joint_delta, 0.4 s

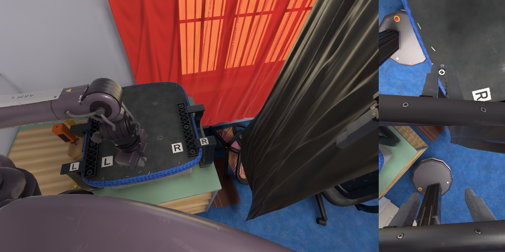R joints 5 141 35 131 -68 60 -12, 324 -217 607, 0 0 -100, -17 -99 0, 69. L joints 61 75 -75 137 -83 -13 65, 301 246 300, 0 -5 -100, 100 9 0, 10. Torso joints 927. Base. Head 17 55. Camera 124 22 846, 55 17 -82, 29 -96 0

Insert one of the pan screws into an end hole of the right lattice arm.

R500499500500500500499500 L688297322393518529555497 B500500500
